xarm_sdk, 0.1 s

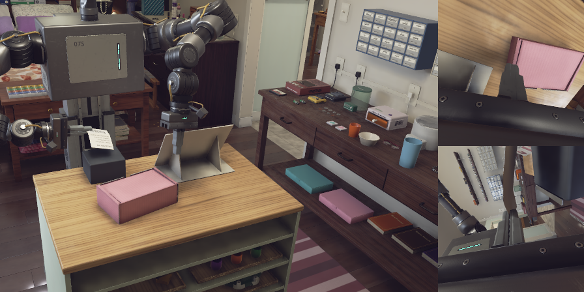R 308 -120 140, 3 100 -8, 0 -8 -100, 0. L 594 83 159, 17 -14 -98, 18 -97 17, 0. Base. Camera 1722 -448 771, -77 47 -43, 49 87 7
right.set_servo_cartesian([308.5, -120.1, 139.9, -94.8, 0.0, -1.6])
right.set_gripper_position(0)
left.set_servo_cartesian([593.6, 82.7, 159.3, 170.2, -8.2, 12.2])
left.set_gripper_position(0)
base.move(0.0, 0.0, 0.0)

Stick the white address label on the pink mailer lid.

right.set_servo_cartesian([321.9, -118.9, 140.2, -95.0, -0.5, -0.6])
left.set_servo_cartesian([594.2, 82.7, 159.5, 170.2, -8.2, 12.2])
